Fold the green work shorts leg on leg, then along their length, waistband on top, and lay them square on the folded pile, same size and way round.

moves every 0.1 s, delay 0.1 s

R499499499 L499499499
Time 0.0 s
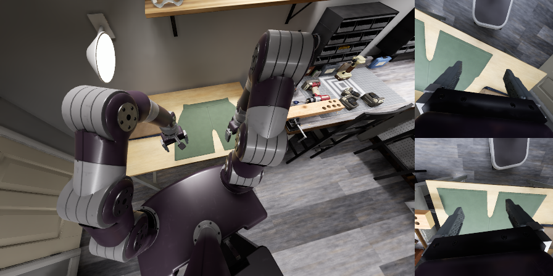C562 R535662340500600501411501455094e530541311 L458667328500600500410500456094e451551289 E473561

B500501498
B501503492
R500499498 B503507483
B504510474
B505513466
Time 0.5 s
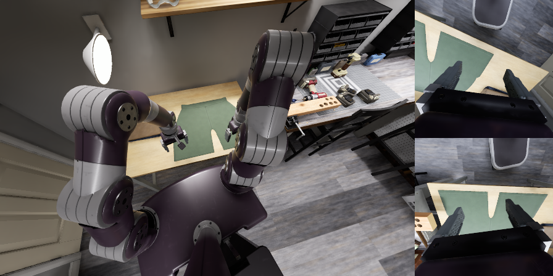C562 R535662340500600501411500455094e529541311 L458666328500600500410500456094e450551288 E473561

B506516459
B507520451
B509522444
B510524438
B511526432
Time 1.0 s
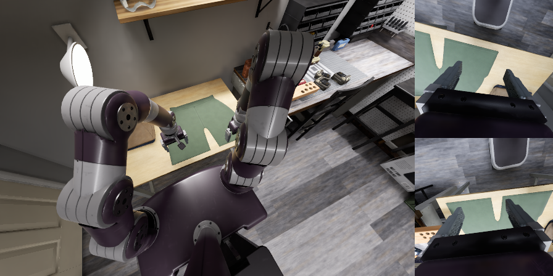C562 R535662340500600501411501455094e530541312 L458666328500600500410500456094e451551288 E473561

L500500499 B512528427
R499499499 B512530424
B513531422
B513531419
B514531417
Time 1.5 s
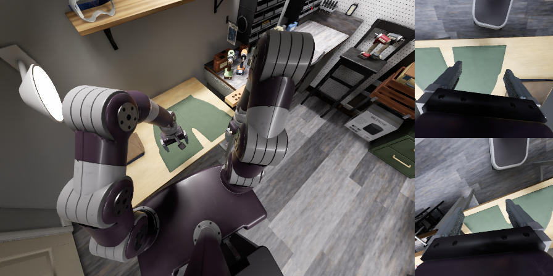C562 R535662340500600501411501455094e530541312 L458667328500600500410500456094e451551288 E473561

B514532417
B514532418
B513531420
B512530423
B512529426
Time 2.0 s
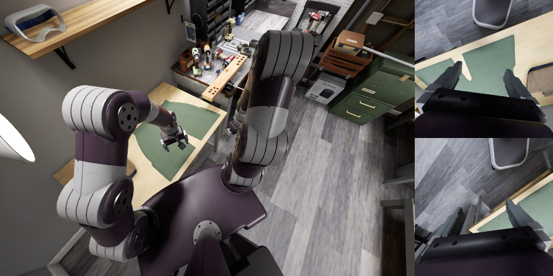C562 R535662340500600501411501455094e530541312 L459667328500600500410500456094e451551288 E473561

B512527429
B511525434
B509523440
B508521447
B507518454
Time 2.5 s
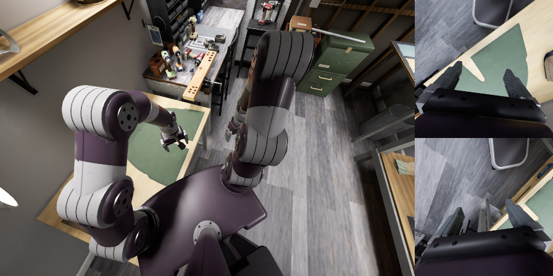C562 R535662340500600501411501455094e531541312 L459667328500600500410500456094e451551288 E473561

B506515461
B505512469
B503509478
B502506486
hold
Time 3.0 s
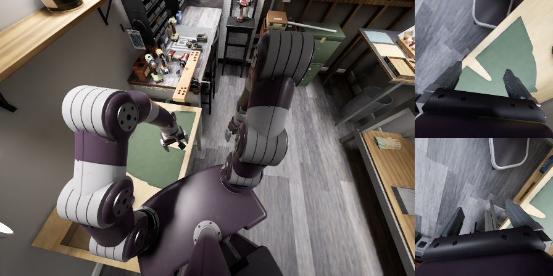C562 R535662340500600501411501455094e531541311 L459667328500600500410500456094e451551289 E473561

hold
hold
E502500
E518500
E546499
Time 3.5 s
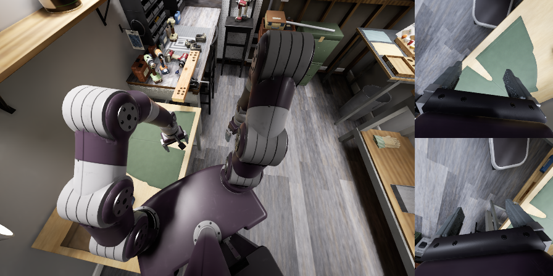C562 R536662340500600501410501456094e531541310 L459667328500600500410500456094e451551289 E473561

E580498
E609497
E624497
E624497
E606497
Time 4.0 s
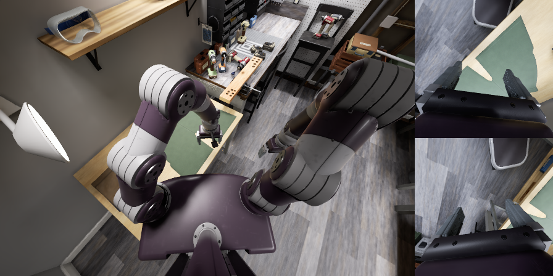C561 R581662309501600500400501503094e563541285 L508667335500600500400500503094e483552304 E501561

E575498
hold
hold
hold
hold
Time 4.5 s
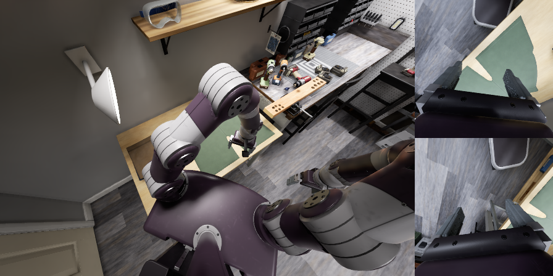C561 R602662278501600500406501535094e577541261 L540667325500600500406500535094e506552304 E520560

hold
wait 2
R494504507500498500500 L493501507501498500500
R489510514500497500497 L486503514502497500496
R485513519500496500500 L482504519503496500500
R483514520500495500500 L481505522503495499500
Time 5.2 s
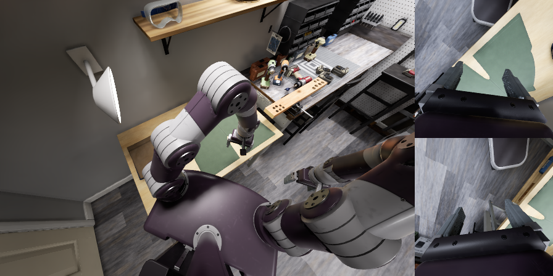C561 R599665282500600500405501532091e577543264 L537668330500600502405499533090e505552306 E520560

R482516522500494500500 L480505524504494499497
R481517522501494500495 L478506525504494500494
R480518523501494500500 L476507526504494500500
R478519524501494500497 L475509528505494500497
R477519525501493500500 L474510529506493500500
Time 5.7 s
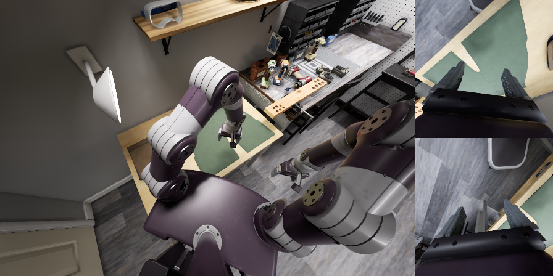C561 R589675294501600499402501522083e578549277 L526672343501600508402499522081e501553313 E520560

R476519525501493500500 L473510530505492500496
R476520524501493501500 L473511531505492499500
R475521523501492501494 L472512533506492499497
R473521522501491500500 L471513533506492500500
R470520520501491500495 L471513533506492500496
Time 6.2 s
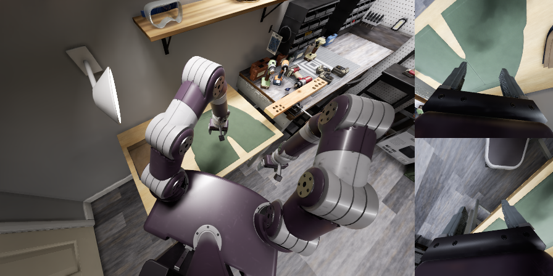C561 R577687307500600500400500508077e572559293 L512679360500599517400499507074e495559323 E520560

R466519516501490500500 L471513533506492500500
R462520512500490500496 L471514534506491500496
R458520510500490500500 L471515534506491500500
R455519507501490500496 L471515533507492500497
R454517504501490500500 L472515533507492501500
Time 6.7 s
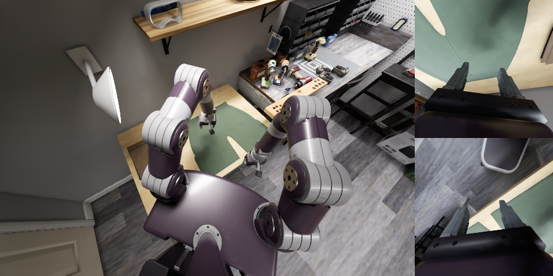C561 R557699314500600499401500490064e558570305 L496688378498597526400500491063e486569332 E520560

R454516501501490500496 L472515532506492501497
R455515501501490500500 L473517531506492501500
R457513500500491500497 L474518530506492502497
R460511499500492501500 L475518529506493502500
R462510498500493501497 L476517528505493502497
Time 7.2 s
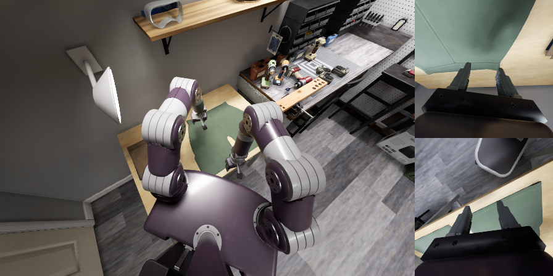C561 R533708314501600500404501473057e536580308 L482698395492594534403500477057e479583339 E520560

R462509496501494501500 L477518526505494502500
R463508495501494501500 L478518525505494502500
R465507494500495500500 L479517523505494501500
R467506494500495500496 L481516522505494501496
R469506494500495500500 L482516520505495502500
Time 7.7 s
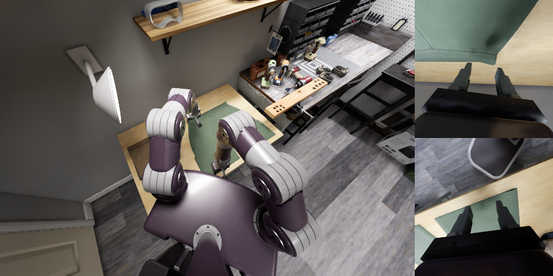C561 R514713311500600500407500463050e519586304 L470708409486591539406500466050e473598344 E520560

R471505493500496500500 L484514519505495502500
R474503493500496501500 L486512516504496501500
R477502493501497501500 L489510513503497501500
R486501496501498500500 L494506508
R495500499500499500497e505503489 L498501502501499500497
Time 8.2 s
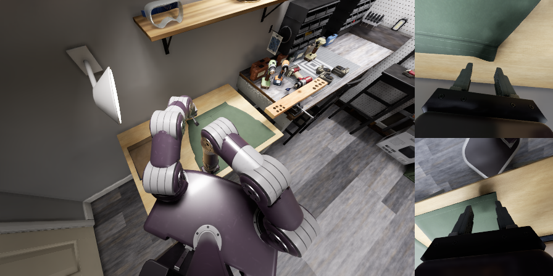C561 R500716307500600500410500456050e507589300 L462716418481588543409500459050e470611347 E520560

Re510503489 L500499500501499500497
Re510502488 L501498499
Re510502488
Re510502488
Re510502488
Re509502488
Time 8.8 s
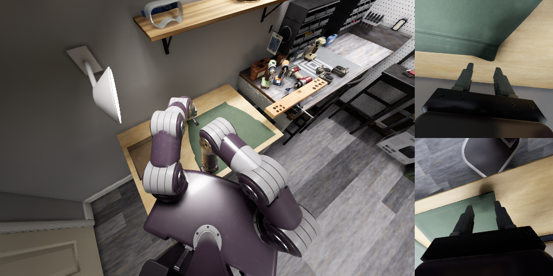C561 R499716307500600500410500456047e505589300 L462716418480588543409500458047e470613347 E520560

Re509502488
Re510502488
Re510502488
Re510502488 L501498499
Re509502488 L501497498
Re509502488
Re509502488
Re509502488
Re509502488 L501499499
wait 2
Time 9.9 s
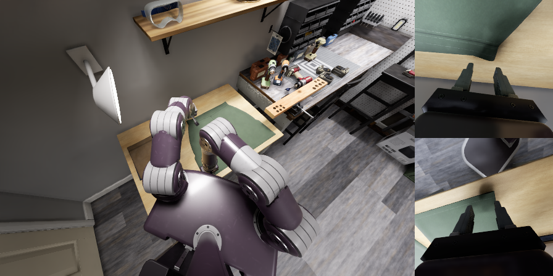C561 R499716307500600500410500456047e505589300 L462716418480588543409500458047e470612347 E520560

R500503499 L502502497
R499508499 L505505496
R499511499 L506508495
R499512500 L506509494
R499512499 L505509495
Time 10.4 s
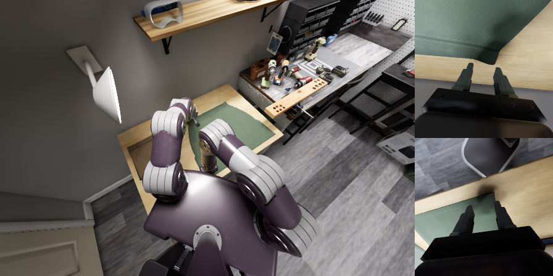C561 R499719307500600500410500456047e504592300 L464719417480588543409500458047e471615347 E520560

R499511499 L504508496
R500509499 L503507498
R500508500 L501507499
R500507499 L500506499
R500505499 L500504499
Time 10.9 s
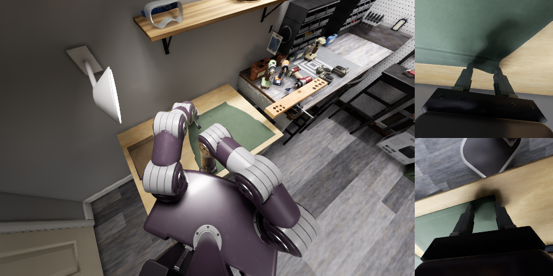C561 R498725308500600500410500456047e504598301 L465724416480588543409500458047e472619346 E520560

R500503499 L501503498
R501502499 L501502498
hold
hold
hold
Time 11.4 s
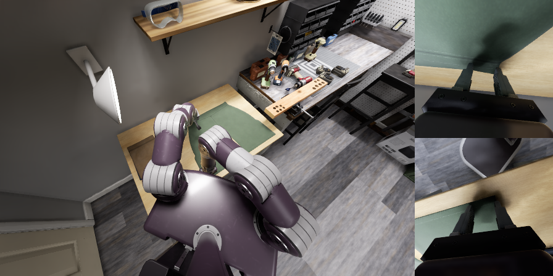C561 R498727308500600500410500456047e504600301 L465725416480588544409500458047e472621346 E520560

R502501500500500500495 L502501499500500500495
R503501500500500500490 L503501500500500500490
R504501501 L503501500
R504501501500500500493 L504501500500501500493
R504501501 L504501500
R504501500500500500494 L504501500500500500494
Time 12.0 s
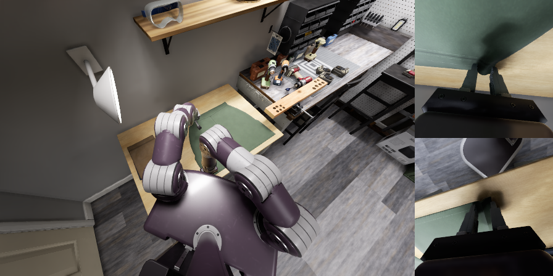C561 R500727309500600500410500455030e505600302 L466725417480588544409500458030e472622346 E520560

R504501501 L504501500
R504501501500500500494 L504501500500500500494
R504501501 L504501501
R504501500500501500495 L504501501500500500495
R504501500 L504501500
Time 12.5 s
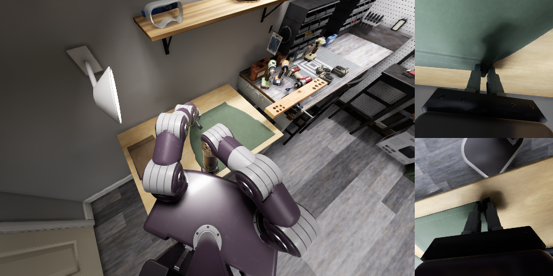C561 R501727310500600500411500455018e506600303 L468725418480588544409500458018e473622347 E520560

R504501500500500500493 L504501500500500500493
R505501500500500500493 L504501500500500500493
R505501500 L504501500
L503501500
R502501499
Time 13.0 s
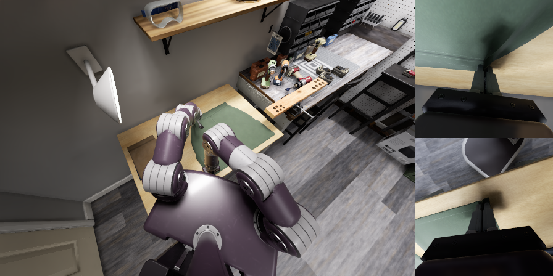C561 R503727310500600500410500456006e508600304 L470725418480588544409500458007e474622347 E520560

hold
hold
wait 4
R502495499 L501499499
R503488500 L501496500
R503484500 L502493500
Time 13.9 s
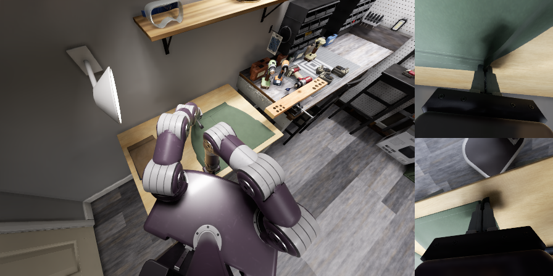C561 R503726310500600500410500456006e508599304 L470725418480588544409500458007e474622347 E520560

R503481500 L502491500
R503479500 L501490499500500500500
R504477501 L501490499
R505476502 L502490500
R506476503500499500500 L502490500
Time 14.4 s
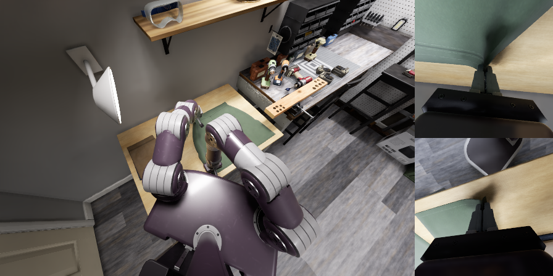C561 R505715312500600500410500456006e510589303 L470721418480588544409500458007e475618347 E520560

R507475504 L502490500
R509474504 L503490500
R510473505 L503490500
R511473507499499499500 L503490500
R512473508 L503490501
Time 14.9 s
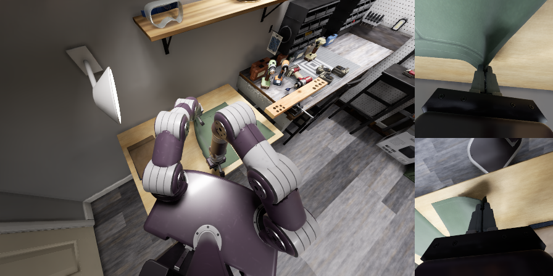C561 R509700315500600501411500455006e515575303 L471716419480588544409500458007e475614347 E520560

R513473509500499500500 L503491500
R514474510 L503490500
R517474511500498500500 L503490501
R519475512 L503491501
R520476513500499500500 L503491501
